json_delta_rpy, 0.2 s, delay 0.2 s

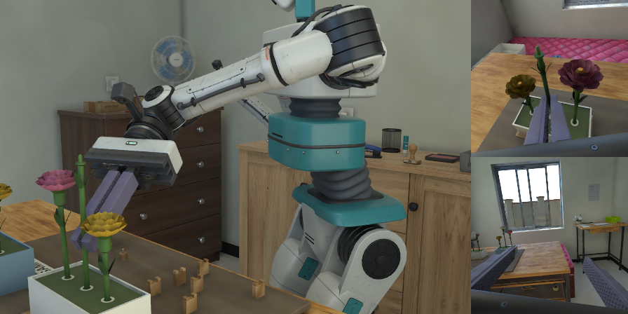R 349 -361 1073, 84 53 -7, 51 -83 -23, 128. L 571 535 933, 46 67 -58, 82 -57 0, 5. Camera 529 1155 1139, -23 -96 -17, -97 24 0

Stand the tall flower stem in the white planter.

{"left": {"position": {"x": 0.5, "y": -0.7, "z": -4.0}, "grip": 0.00}}
